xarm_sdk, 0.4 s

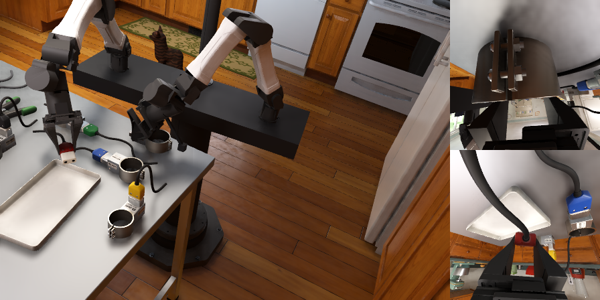R 588 -136 890, 43 47 -77, -73 69 2, 35. L 345 -51 826, -1 -77 -64, 100 -1 0, 66. Camera 1252 424 1581, -78 -17 -60, -33 93 17
right.set_servo_cartesian([587.8, -136.3, 890.3, 178.9, 39.3, -134.0])
right.set_gripper_position(400)
left.set_servo_cartesian([345.0, -51.1, 826.1, 179.6, 50.1, 89.0])
left.set_gripper_position(744)

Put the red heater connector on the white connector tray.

right.set_servo_cartesian([627.4, -122.9, 860.4, 178.9, 40.8, -139.0])
right.set_gripper_position(287)
left.set_servo_cartesian([336.4, -42.1, 853.0, 181.6, 49.2, 89.9])
